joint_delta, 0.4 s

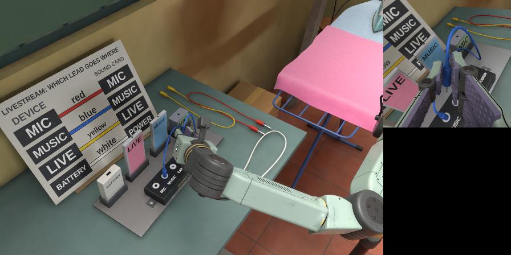R joints -110 88 64 68 46 83 82, 547 523 173, 82 -35 -45, -53 -77 -35, 10. Torso joints 574. Base. Camera 61 892 810, 55 -45 -71, -63 -78 1

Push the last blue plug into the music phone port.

R509421491566437302356490
